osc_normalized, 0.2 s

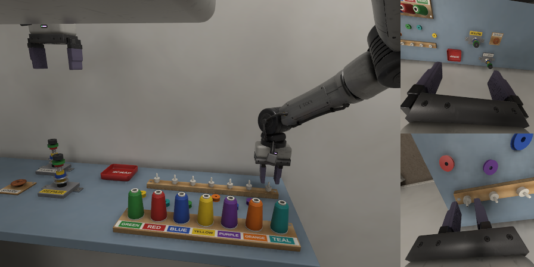R 533 -261 60, 0 0 -100, -8 100 0, 30. L 405 302 368, 0 0 -100, 0 100 0, 94. Base. Camera -161 -188 378, 94 19 -27, 20 -98 2

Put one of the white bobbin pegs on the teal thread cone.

[-0.005, 0.000, -0.096, 0.000, 0.000, 0.000, 0.37, 0.000, 0.000, 0.000, 0.000, 0.000, 0.000, -1.00, 0.000, 0.000, 0.000]
